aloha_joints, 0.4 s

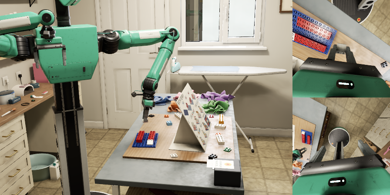R joints 110 41 -84 126 -66 97 -93, 404 -130 1347, 0 0 -100, 0 -100 0, 110. L joints 56 95 -114 134 -125 43 -56, 208 400 939, -5 -17 -98, -97 24 0, 31. Torso joints 833. Base. Camera 1979 -308 1604, -89 36 -27, 39 92 -3
[0.975, 1.665, -1.992, 2.331, -2.178, 0.752, -0.984, 0.28, 1.928, 0.713, -1.457, 2.195, -1.146, 1.687, -1.619, 1.00, 0.833, 0.000, 0.000, 0.000]

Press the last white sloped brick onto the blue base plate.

[1.013, 1.494, -1.924, 2.327, -2.275, 0.822, -0.228, 0.19, 1.928, 0.713, -1.457, 2.195, -1.146, 1.687, -1.619, 1.00, 0.833, 0.000, 0.000, 0.000]
